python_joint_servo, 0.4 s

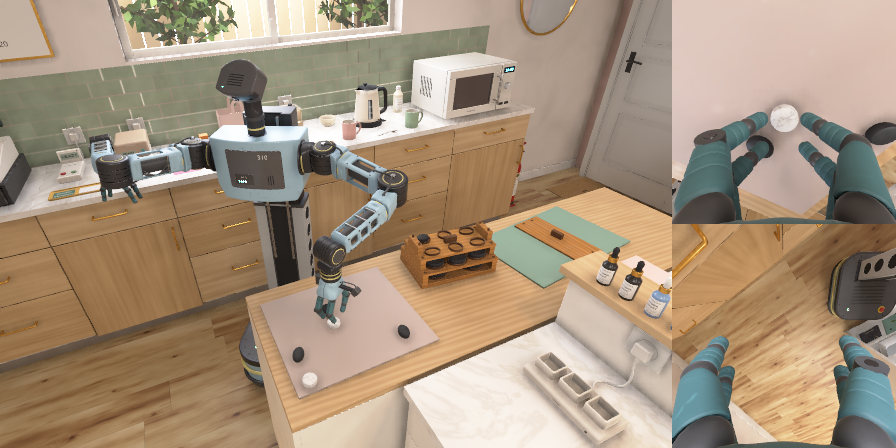R joints 98 27 85 116 83 89 -52, 78 -592 181, 0 0 -100, 0 100 0, 112, tips 19 -66 131, 19 66 131, -19 66 131, -19 -66 131. L joints 77 64 -89 99 -98 80 14, 471 319 63, 0 0 -100, 93 -37 0, 33, tips 18 25 131, 19 -24 131, -19 -25 131, -19 25 131. Torso joints 684. Base. Camera 1306 503 916, -83 -16 -54, -17 99 -4
right.servo_j([1.705, 0.463, 1.481, 2.018, 1.449, 1.545, -0.915])
right.gripper.move(0.112)
right.move_thumb(0.019, -0.066, 0.131)
right.move_index(0.019, 0.066, 0.131)
right.move_middle(-0.019, 0.066, 0.131)
right.move_ring(-0.019, -0.066, 0.131)
left.servo_j([1.337, 1.123, -1.552, 1.733, -1.702, 1.398, 0.242])
left.gripper.move(0.033)
left.move_thumb(0.018, 0.025, 0.131)
left.move_index(0.019, -0.024, 0.131)
left.move_middle(-0.019, -0.025, 0.131)
left.move_ring(-0.019, 0.025, 0.131)
torso.move(0.684)
base.move(0.000, 0.000, 0.000)

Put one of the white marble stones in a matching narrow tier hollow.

left.servo_j([1.291, 1.100, -1.570, 1.694, -1.729, 1.341, 0.234])
